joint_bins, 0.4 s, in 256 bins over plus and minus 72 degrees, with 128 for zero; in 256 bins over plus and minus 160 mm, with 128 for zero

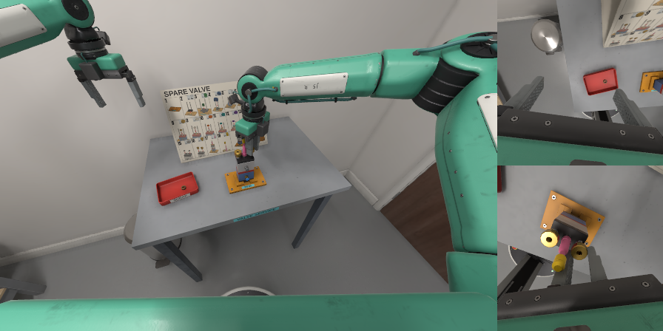R joints 112 19 -106 96 -71 79 21, 566 -19 164, 0 0 -100, 78 -62 0, 24. L joints 124 50 -109 83 110 -100 31, 625 378 302, 0 0 -100, 0 -100 0, 110. Torso joints 588. Camera 137 1 530, 69 -1 -72, -1 -100 0

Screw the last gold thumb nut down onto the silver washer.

127 128 129 128 127 129 116 89 128 128 128 128 128 128 128 255 128
